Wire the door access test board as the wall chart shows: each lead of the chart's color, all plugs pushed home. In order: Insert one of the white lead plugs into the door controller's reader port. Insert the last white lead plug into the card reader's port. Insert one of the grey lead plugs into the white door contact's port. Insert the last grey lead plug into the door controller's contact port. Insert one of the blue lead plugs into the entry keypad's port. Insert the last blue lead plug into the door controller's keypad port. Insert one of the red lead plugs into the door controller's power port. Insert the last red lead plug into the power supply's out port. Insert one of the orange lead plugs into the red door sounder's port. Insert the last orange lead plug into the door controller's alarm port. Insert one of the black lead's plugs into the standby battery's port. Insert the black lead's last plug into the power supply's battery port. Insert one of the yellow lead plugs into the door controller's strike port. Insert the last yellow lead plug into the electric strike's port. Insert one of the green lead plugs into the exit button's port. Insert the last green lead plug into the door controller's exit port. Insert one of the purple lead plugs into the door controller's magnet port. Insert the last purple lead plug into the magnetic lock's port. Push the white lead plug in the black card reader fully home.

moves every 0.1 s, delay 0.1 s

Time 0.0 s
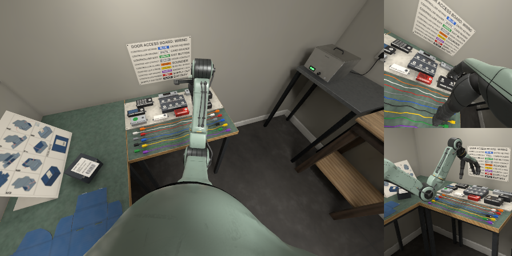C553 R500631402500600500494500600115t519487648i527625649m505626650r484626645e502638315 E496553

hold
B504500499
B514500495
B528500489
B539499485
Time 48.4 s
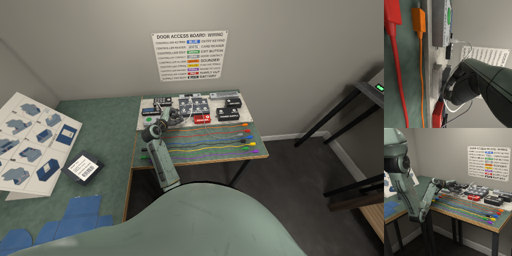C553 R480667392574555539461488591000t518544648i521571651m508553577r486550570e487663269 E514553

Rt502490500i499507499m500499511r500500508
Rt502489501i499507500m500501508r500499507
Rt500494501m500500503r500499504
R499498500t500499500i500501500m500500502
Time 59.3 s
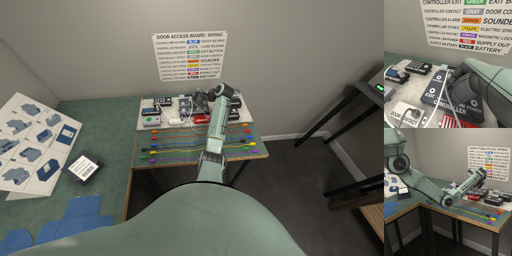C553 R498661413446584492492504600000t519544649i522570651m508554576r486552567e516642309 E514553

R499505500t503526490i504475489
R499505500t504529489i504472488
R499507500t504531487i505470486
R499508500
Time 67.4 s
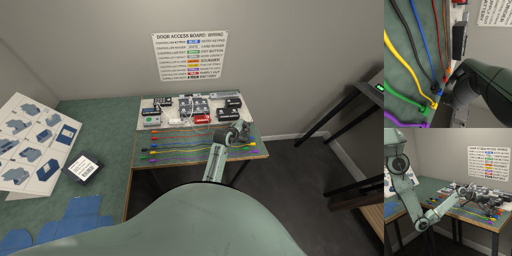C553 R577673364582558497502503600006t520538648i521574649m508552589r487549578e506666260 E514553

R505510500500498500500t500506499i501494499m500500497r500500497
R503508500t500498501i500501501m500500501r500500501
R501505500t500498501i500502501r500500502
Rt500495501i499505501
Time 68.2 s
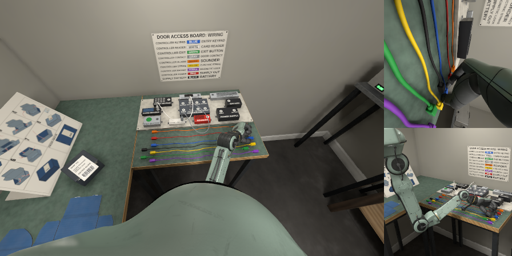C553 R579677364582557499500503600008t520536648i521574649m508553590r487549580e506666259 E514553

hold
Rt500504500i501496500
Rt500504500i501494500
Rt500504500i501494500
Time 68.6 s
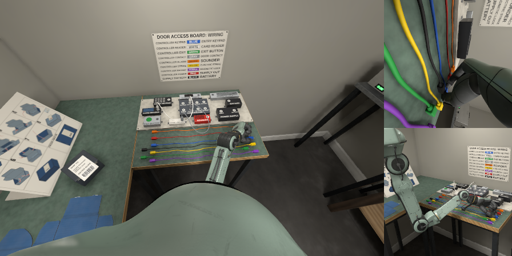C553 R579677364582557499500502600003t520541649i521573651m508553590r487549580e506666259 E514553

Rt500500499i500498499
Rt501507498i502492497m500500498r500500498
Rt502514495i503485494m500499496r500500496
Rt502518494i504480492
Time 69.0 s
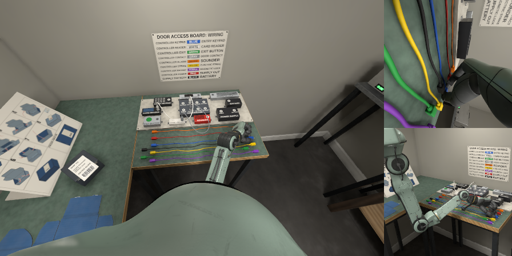C553 R579676364582557499500502600001t520542648i521572650m508553589r487549579e506666259 E514553

Rm500500496r500500496
Rm500500496r500500497
R500503499m500500496r500500497
Rm500500496r500501497
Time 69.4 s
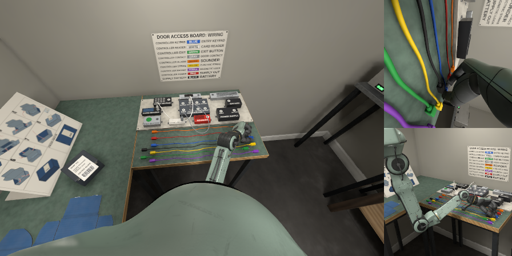C553 R580676364582557499500502600000t520544648i522571650m508553584r487549574e506666259 E514553

Rm500500496r500501497
hold
R500502499m500500497r500501497
R500497499
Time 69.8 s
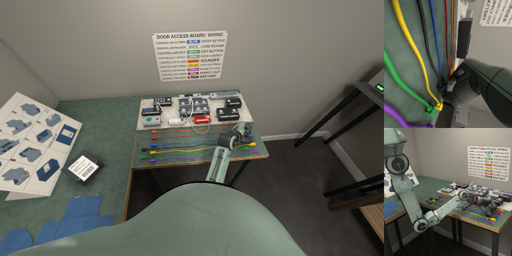C553 R580676364582557499500502600000t520544648i522571650m508552579r487550571e506666259 E514553

R500491499m500501497r500501498
R500486500t502513496i501484495r500501498
R500486500t501507498i500489497m500501498
R500491500t501506499i500491498r500501499
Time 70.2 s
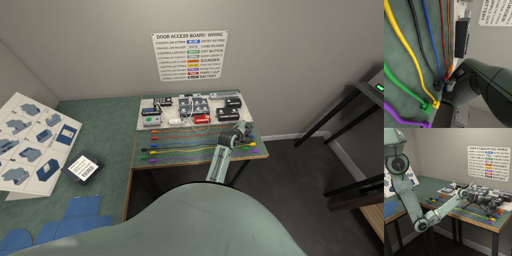C553 R579672364582558499500503600000t520543648i522571650m508553576r486551568e506666260 E514553

hold
R500499500t502507498
Ri501492497
hold
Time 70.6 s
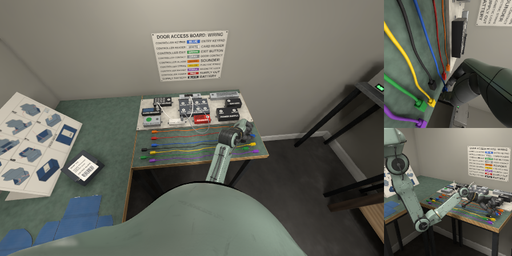C553 R580671364582558499500503600001t520542649i521570650m508554575r486552567e506665261 E514553

hold
R498490511500500501500
R496477522500500503500
R494463522500501508500t501510497i501490497
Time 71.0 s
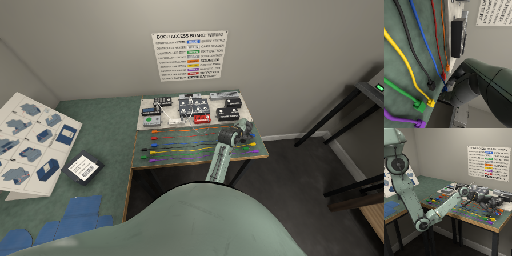C553 R579667367581558499500503600001t520542648i521570650m508554575r486552567e508664267 E514553

R490456517500501512500t501508498i501492498
R479458517501500515500t501510497i501490497
R468467520501500516500t502512496i502488496
R461478523500501516500t502514496i502486495
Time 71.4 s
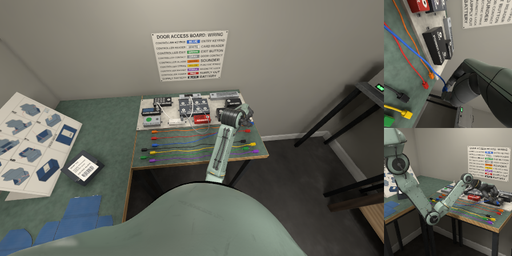C553 R571651376569572499500502600001t520542648i521570650m508554575r486552567e513657285 E514553

R457486526500501516500t502515495i503485494
R456491526500500515500t502517495i503483494
R457492525500500515500t502518494i503482493
R457492525500500516500
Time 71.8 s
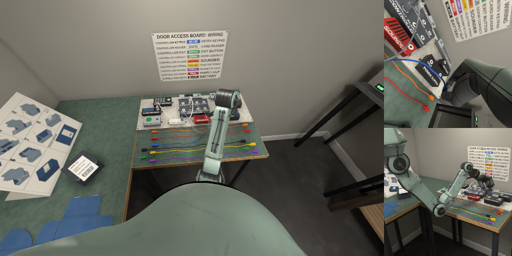C553 R552646387551586499500502600000t520543648i522570650m508554575r486552567e512650298 E514553

R456492526501500516500
R456493526501500515500
R457493525500500515500
R457493525500500516500
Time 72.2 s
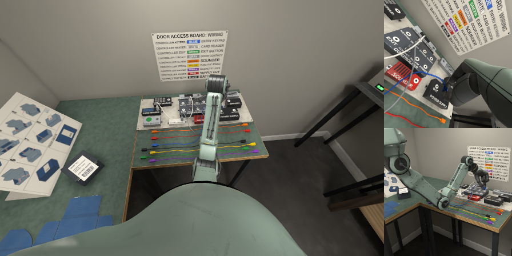C553 R531643399530595499500501600000t520543648i521570650m508554575r486552567e509643308 E514553

R457493525501500516500
R458493525501501516500
R457494526501501516500
R457494526502500515500
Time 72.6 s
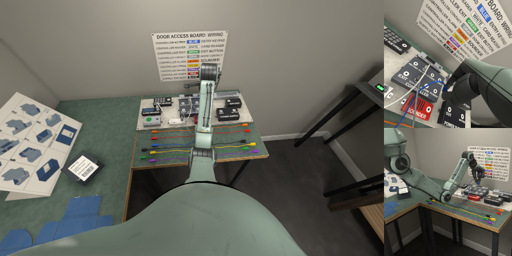C553 R511640410506600498501502600000t520543648i521570650m508554575r486552567e506636316 E514553

R457494525502500515500
R458494525501500516500
R457494526501500516500
R457495526502501516500
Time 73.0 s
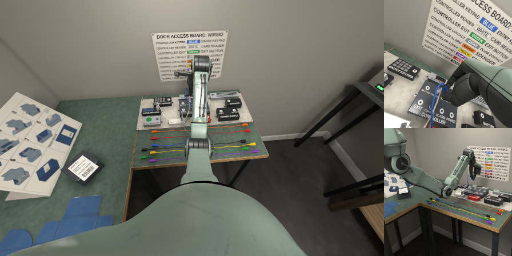C553 R493637420486599499501501600000t520543648i521570650m508554575r486552567e503631321 E514553

R457496526502501516500
R457500526502501515500
R460507525502501515500
R468523520501501516500
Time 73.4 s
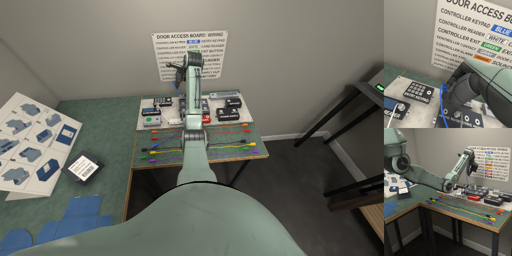C553 R473636432464593500501501600000t519543648i521570650m508554575r486552567e499625326 E514553

R479537514501501515500
R490543508502501513500
R497540504502501510500
R500534501
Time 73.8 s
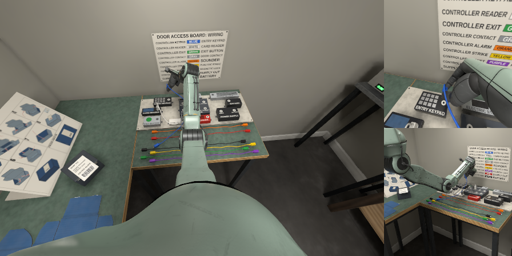C553 R461649438445584500501501600000t519543648i521570650m508554575r486552567e498626325 E514553

R501524500
R501515500
R501507500t502515495i503484494
R501502500t501509498i502490497
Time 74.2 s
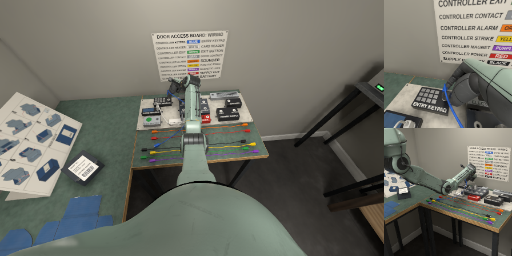C553 R461660439441581501502500600000t519543648i521570650m508554575r486552567e499629323 E514553

Rt501507498i501492498
hold
Rt501508498
Ri501490497
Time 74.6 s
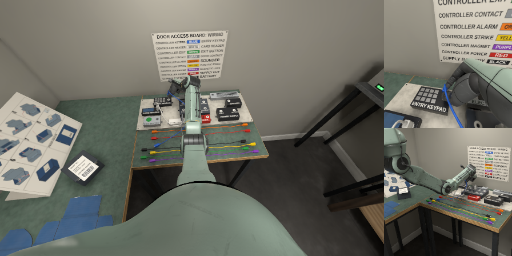C553 R461660439442581502502500600001t519542648i521570650m508554575r486552567e499629323 E514553

hold
hold
hold
hold
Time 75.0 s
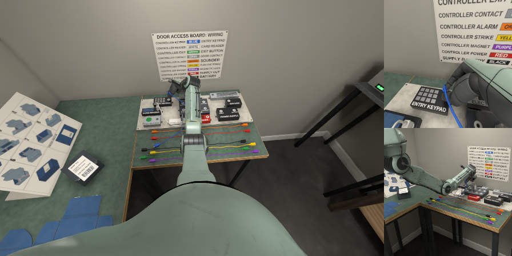C553 R461660439442581502502500600001t519541649i521570650m508554575r486552567e499629323 E514553

hold
R499502499500500497500t502511497i502489497m500500501
R497504498499500495500t502513496i502487496
R497505498499500496500t502514496
